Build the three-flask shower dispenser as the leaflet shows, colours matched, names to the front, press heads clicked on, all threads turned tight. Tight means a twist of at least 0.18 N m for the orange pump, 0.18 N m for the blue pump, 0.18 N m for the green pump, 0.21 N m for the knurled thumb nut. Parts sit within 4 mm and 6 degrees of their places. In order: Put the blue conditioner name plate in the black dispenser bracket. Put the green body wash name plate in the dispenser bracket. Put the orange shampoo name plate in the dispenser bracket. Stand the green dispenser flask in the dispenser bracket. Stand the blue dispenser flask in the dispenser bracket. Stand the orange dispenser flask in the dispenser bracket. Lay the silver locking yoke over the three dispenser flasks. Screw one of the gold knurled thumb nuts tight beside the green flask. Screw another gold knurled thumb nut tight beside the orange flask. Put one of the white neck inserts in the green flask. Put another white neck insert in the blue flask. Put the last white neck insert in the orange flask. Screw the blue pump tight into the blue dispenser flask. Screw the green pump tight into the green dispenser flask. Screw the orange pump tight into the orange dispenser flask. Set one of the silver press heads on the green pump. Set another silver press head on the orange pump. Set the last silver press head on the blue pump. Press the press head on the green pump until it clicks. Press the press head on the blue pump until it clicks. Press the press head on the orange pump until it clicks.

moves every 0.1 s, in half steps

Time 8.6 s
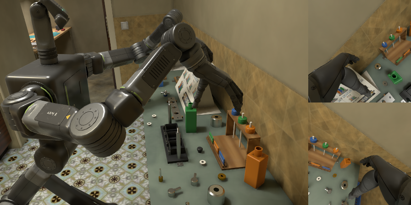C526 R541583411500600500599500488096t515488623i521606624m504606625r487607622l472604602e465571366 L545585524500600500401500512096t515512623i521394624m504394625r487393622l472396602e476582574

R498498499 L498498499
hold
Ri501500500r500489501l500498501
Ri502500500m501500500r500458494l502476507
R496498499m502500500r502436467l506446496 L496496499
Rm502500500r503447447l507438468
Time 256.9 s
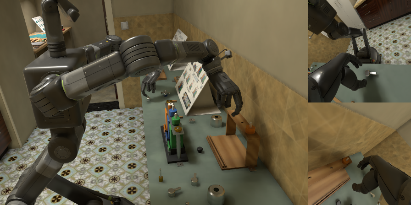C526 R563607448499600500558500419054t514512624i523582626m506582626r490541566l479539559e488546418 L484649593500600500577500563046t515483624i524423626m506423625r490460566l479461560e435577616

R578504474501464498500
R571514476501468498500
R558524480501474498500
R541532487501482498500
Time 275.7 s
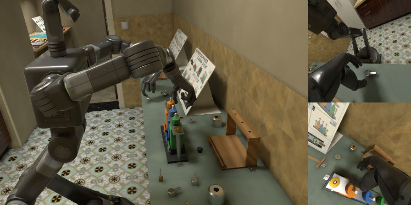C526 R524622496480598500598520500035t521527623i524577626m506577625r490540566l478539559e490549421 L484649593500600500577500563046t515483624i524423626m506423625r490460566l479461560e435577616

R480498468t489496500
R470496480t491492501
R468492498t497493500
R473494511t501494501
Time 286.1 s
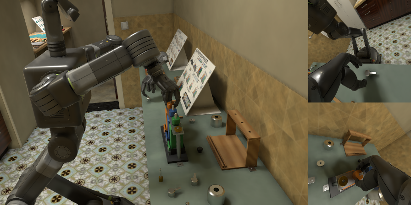C526 R512622498500600500576500435026t510527624i525567625m506569625r490543556l478542551e488546441 L484649593500600500577500563046t515483624i524423626m506423625r490460566l479461560e435577616

Rt501499500i500502500m500502500
Rt500499500i500502500m500502500
Rt502492500i500507500m500507500r500499502l500499501
Rt503488500i499511500m500508500r500500504l501498505
Rt504491500i499508500m500505500r500499504l500499503
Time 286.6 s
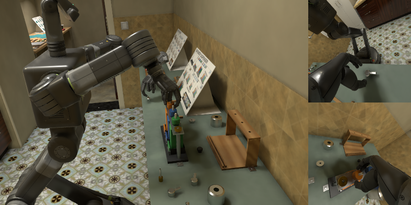C526 R512622498500600500575500434036t511522624i525572625m506574625r490542557l478541552e488546441 L484649593500600500577500563046t515483624i524423626m506423625r490460566l479461560e435577616

Rt503497500i499503500l501499505
Rr500497504l501499504
Rr500498504
Rr500499504l500499502
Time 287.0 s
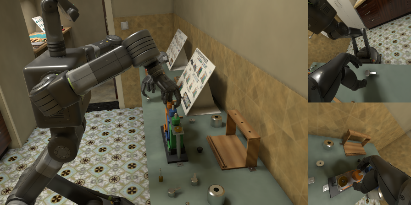C526 R512622498500600500575500434046t515516624i524577625m506577625r490540563l479539558e488546441 L484649593500600500577500563046t515483624i524423626m506423625r490460566l479461560e435577616

Rl500500501
Rr500500502l500500501
R498492499
R498476499
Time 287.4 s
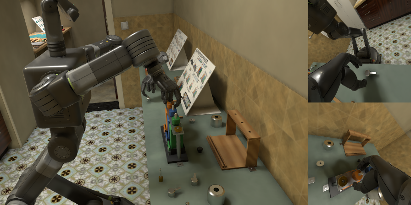C526 R512621498500600500575500434046t515517624i524577625m506577625r490540566l478539560e488546441 L484649593500600500577500563046t515483624i524423626m506423625r490460566l479461560e435577616

R498456496
R499436489500502500500
R500426474500504500500
R506430448500508500500
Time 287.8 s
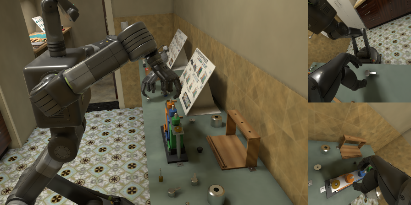C526 R512608494500600500574500433046t515517624i524577625m506577625r490540566l478539560e485540437 L484649593500600500577500563046t515483624i524423626m506423625r490460566l479461560e435577616

R512446419500512500500
R514474400500512500500
R515498393500512500500
R516510392500514500500
